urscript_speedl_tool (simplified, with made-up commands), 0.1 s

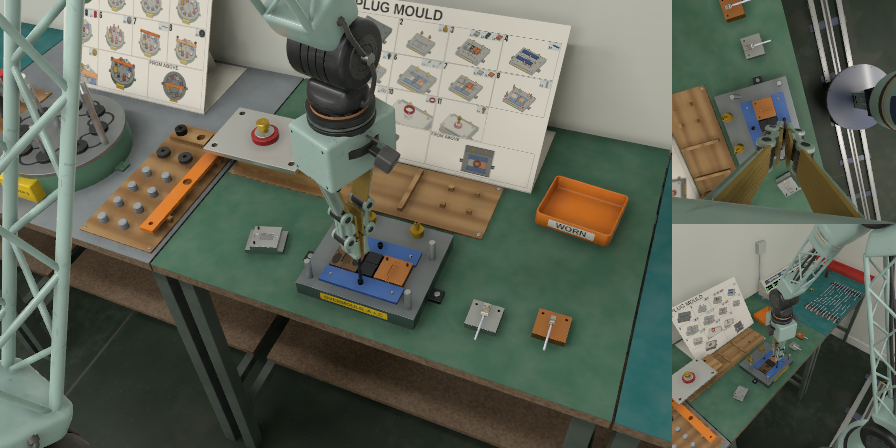R -41 760 700, 0 100 0, -76 0 -65, 3. Base. Camera 1672, -7 72 70, 100 9 0

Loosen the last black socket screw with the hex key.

speedl(in_tool([0.003, -0.008, 0.002, 0.00, 0.00, 1.55]), a=5)
rq_move(255)
set_base([0.000, 0.000, 0.00])
